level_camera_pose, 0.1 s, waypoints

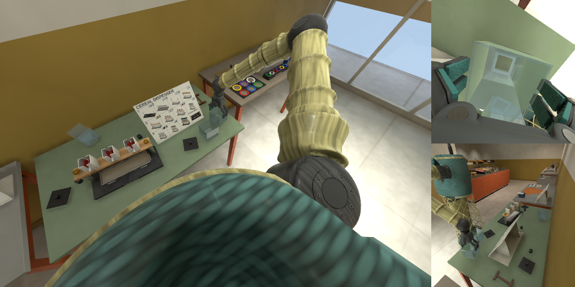R 19 775 770, 0 100 1, 78 0 -63, 112. Base. Head -34 57. Camera 1637, 0 84 54, 100 0 0
R505694442500600501578500437112 B500500500 E500500

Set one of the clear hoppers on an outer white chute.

R505695442500600501577501437112 B500500499 E505499
